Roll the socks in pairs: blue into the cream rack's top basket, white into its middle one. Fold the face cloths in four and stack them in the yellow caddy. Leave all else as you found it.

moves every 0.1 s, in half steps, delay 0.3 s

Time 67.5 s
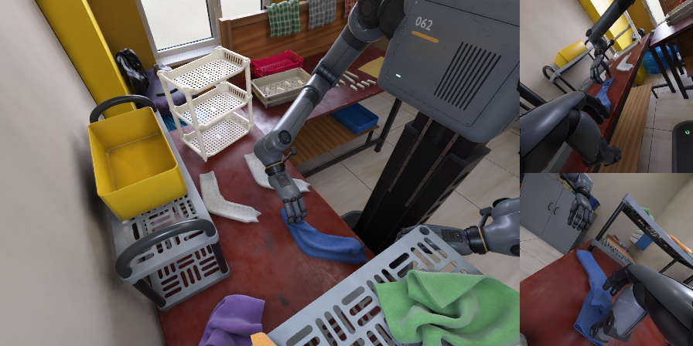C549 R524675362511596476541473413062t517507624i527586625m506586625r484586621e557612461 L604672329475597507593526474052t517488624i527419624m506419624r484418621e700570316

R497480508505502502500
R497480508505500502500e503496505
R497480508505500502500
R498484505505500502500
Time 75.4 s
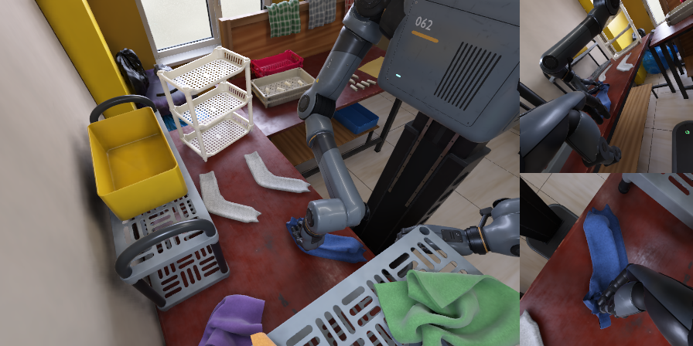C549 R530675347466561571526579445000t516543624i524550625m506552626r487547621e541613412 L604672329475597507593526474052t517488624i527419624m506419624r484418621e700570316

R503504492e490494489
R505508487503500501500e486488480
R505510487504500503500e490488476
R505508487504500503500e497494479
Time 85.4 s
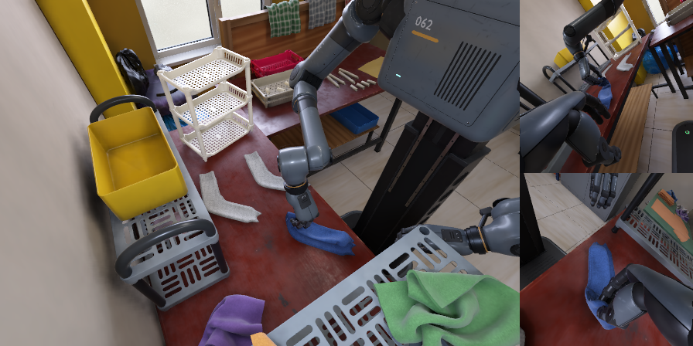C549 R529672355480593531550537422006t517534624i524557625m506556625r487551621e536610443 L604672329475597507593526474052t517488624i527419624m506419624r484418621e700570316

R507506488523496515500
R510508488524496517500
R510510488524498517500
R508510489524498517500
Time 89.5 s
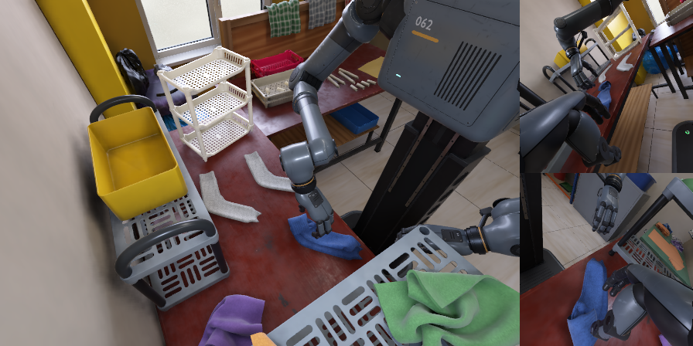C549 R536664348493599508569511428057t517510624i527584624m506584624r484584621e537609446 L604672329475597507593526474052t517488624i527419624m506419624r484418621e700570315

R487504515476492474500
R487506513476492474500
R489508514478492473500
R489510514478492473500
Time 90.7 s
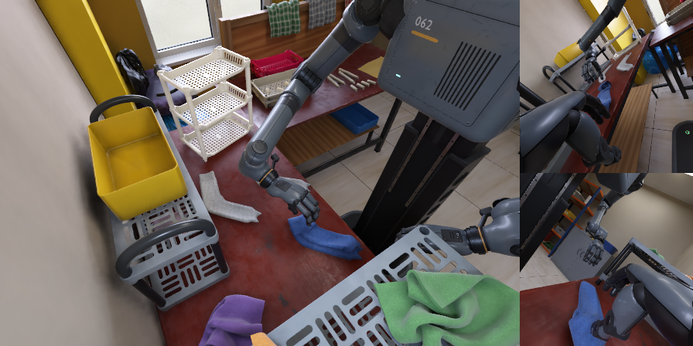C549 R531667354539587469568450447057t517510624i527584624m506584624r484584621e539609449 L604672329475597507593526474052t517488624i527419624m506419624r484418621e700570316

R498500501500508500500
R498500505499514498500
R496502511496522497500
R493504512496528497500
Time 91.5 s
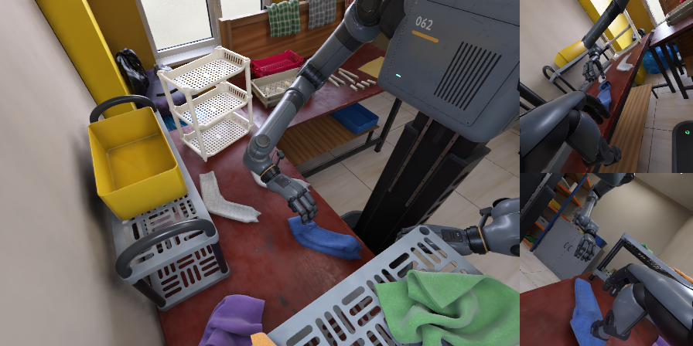C549 R530668356534585460554447435057t517510624i527584624m506584624r484584621e546610456 L604672329475597507593526474052t517488624i527419624m506419624r484418621e700570316

R496520506495530498500
R498526505495528498500
R499530503497518499500
R501532497498508501500
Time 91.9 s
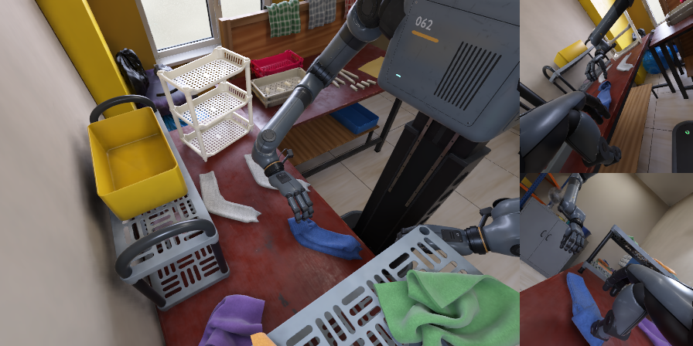C549 R528670357525583450538444426057t517510624i527584624m506584624r484584621e555611461 L604672329475597507593526474052t517488624i527419624m506419624r484418621e700570315

R502528495
R502520495
hold
R503504501502500499500t500499500
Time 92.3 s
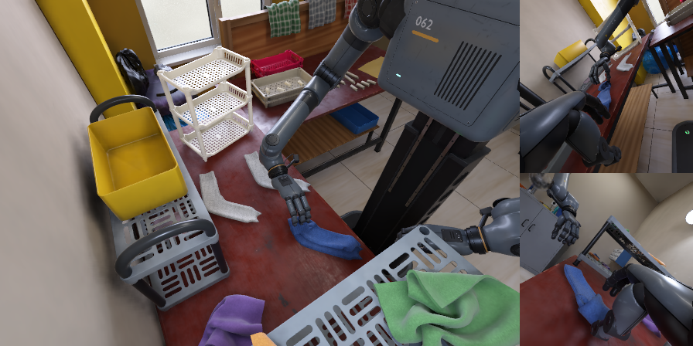C549 R528676357521582447531442424057t517510624i527584624m506584624r484584621e559613460 L605672329475597507593526474052t517488624i527419624m506419624r484418621e700570315

Rt500498500
R500504500t500497500
hold
Rt500501500i500497500m500497500r500497500
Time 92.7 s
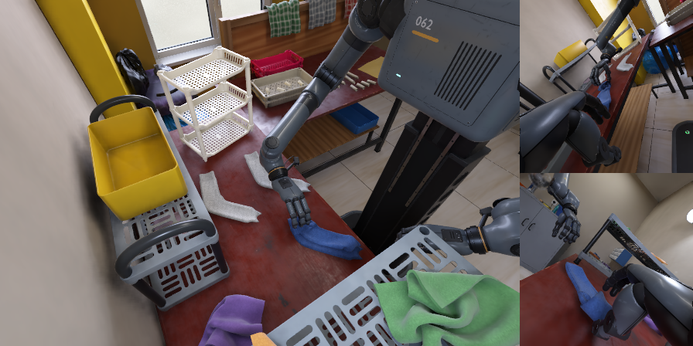C549 R528677356521582447531443424055t516512624i527584624m506584624r484584621e559613459 L605672329475597507593526474052t517488624i527419624m506419624r484418621e700570316

Rt500507500i499491500m500492500r501492500
R502506499t500511500i499488500m500488500r501488500
R502506499t500511500i499488500m500488500r501488500
Rt500510500i499488500m500488500r501488500
R500502500t500509500i499489500m500488500r501488500
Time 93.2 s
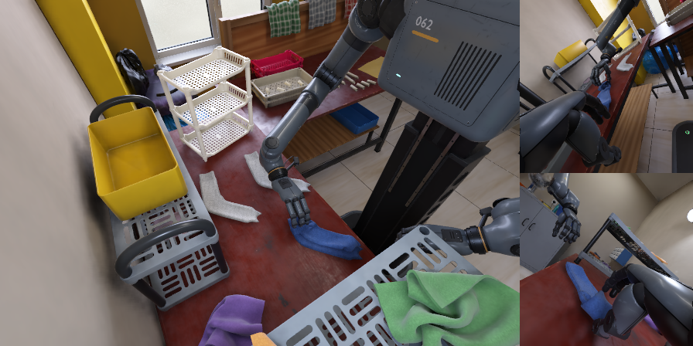C549 R528678356521582447531443424042t517517624i526576625m506577625r485577621e559613459 L604672329475597507593526474052t517488624i527419624m506419624r484418621e700570316

R500504500t500510500i500495500m500495500r500495500
R501504497t500504500i500495500m500495500r500495500
R501504497t500504500m500497500
Rt500502499m500498499r501493500
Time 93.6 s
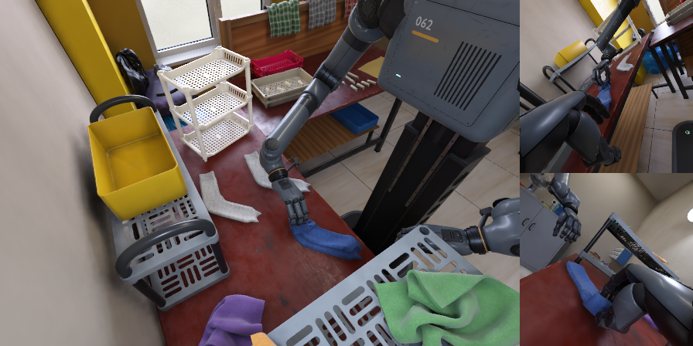C549 R529679356521582447531443424020t517527624i525564625m506564625r486564621e559614458 L605672329475597507593526474052t517488624i527419624m506419624r484418621e700570316

R500504500t501507498i500496499m500497499r501494500
Rt501511497i499494498m500496499r500494500
R500504500
hold
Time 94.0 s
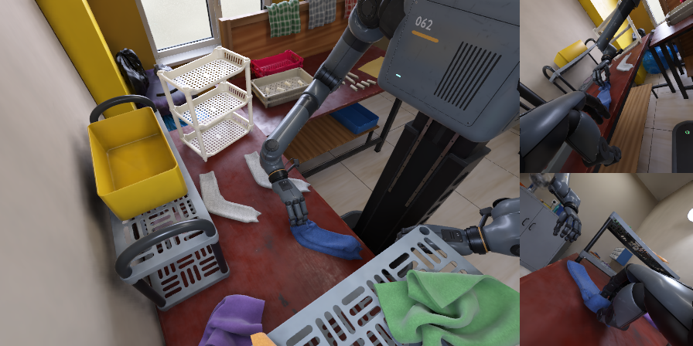C549 R529680356521582447531443424012t517532623i525561625m506561624r486558621e559614458 L605672329475597507593526474052t517488624i527419624m506419624r484418621e700570316

R501504497t501507498i500495499
R501504497t501506498i500496499
R502504499t501504499r500499500
R500504500t500503499i500497499
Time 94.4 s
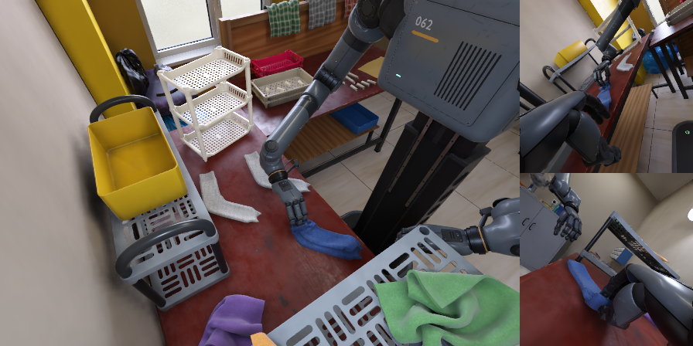C549 R529680356521582447531443424006t517536623i525559624m506559624r487555621e559614457 L604672329475597507593526474052t517488624i527419624m506419624r484418621e700570316

R500504500t500501500i500498500m500499500
Rt500501500i500499500
Rt500500501
hold
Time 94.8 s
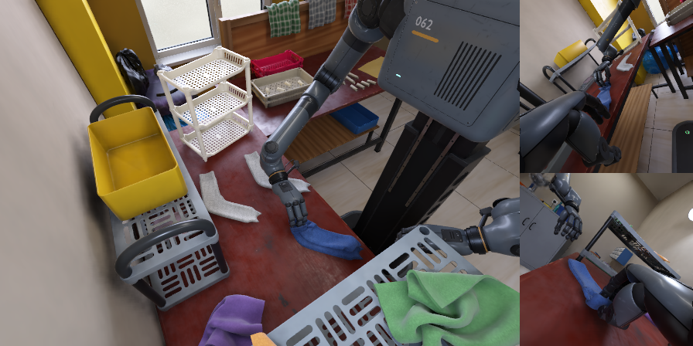C549 R529681355521582447531443424007t517536623i525560625m506559625r487554621e559614457 L605672329475597507593526474052t517488624i527419624m506419624r484418621e700570316

Rr500499500
Rm500498500
R494504505r500498500
R487502509
R477500516i500497500
R469498520
R469490518m500498499
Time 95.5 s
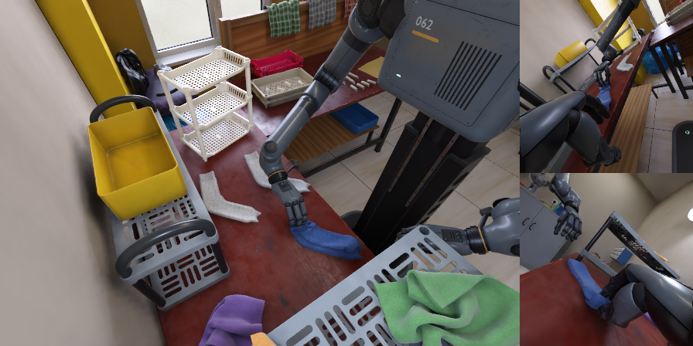C549 R528681356522582447531443424007t517536624i525560625m506559625r487552621e558614457 L605672329475597507593526474052t517488624i527419624m506419624r484418621e700570316

R474480511503498501500i500497499r500499500
R483470502512494505500t500502499m500498499
R492464493521492510500e467476523
R500470491526490512500
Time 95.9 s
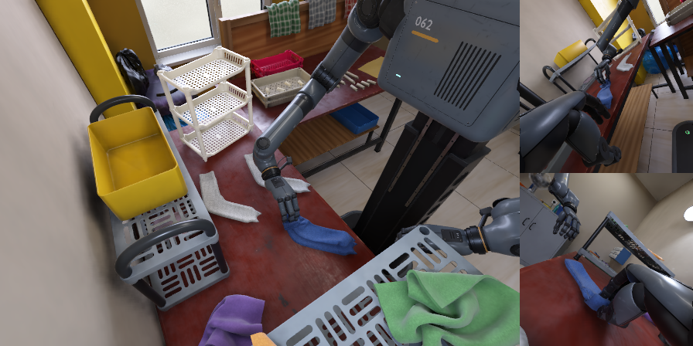C549 R522680360522582447531443424007t517534624i525559625m506558625r487552621e556613457 L604672329475597507593526474052t517488624i527419624m506419624r484418621e700570316

R502478490526488512500
R504484489524488513500
R505488488524490513500
R509492487527488514500
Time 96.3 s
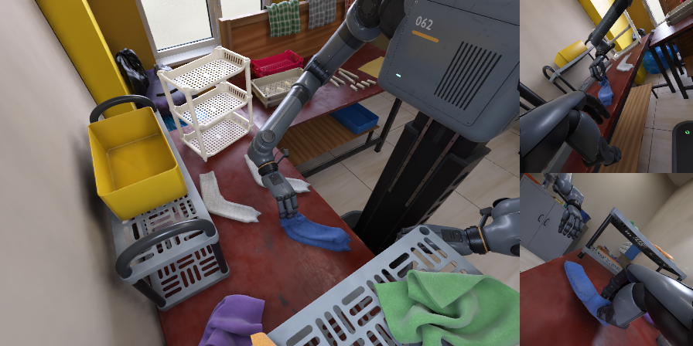C549 R521673359518591462540458418007t517534624i524558625m506557625r487551621e550609461 L605672329475597507593526474052t517488624i527419624m506419624r484418621e700570316

R511492486525488514500
R513492485525488514500
R513494487525488514500
R513496487524488517500
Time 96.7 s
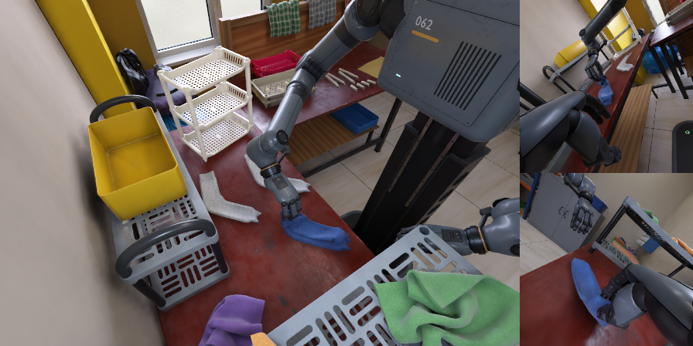C549 R522671357511598481550478416007t517534624i524558625m506557624r487551621e543606460 L604672329475597507593526474052t517488624i527419624m506419624r484418621e700570316

R513496485522488518500
R513498485522488518500m500499500
R512500488524488517500
R512500488522488518500
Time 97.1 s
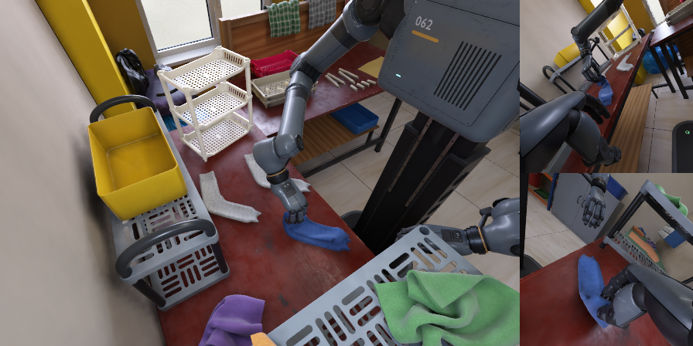C549 R525670354498600502559503420007t517534624i524558625m506557624r487551621e537606453 L604672329475597507593526474052t517488624i527419624m506419624r484418621e700570316

R512502488522488518500
R512502488523488520500
R512504488521488521500
R513504487520488519500
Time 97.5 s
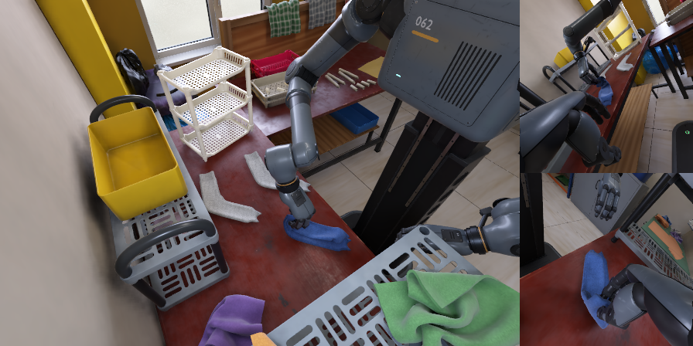C549 R526670352486598516564522426007t517534624i524558625m506557625r487551621e533606447 L604672329475597507593526474052t517488624i527419624m506419624r484418621e700570316

R513504487521488521500
R512504488520488522500
R513504487520488522500
R515506486520488522500
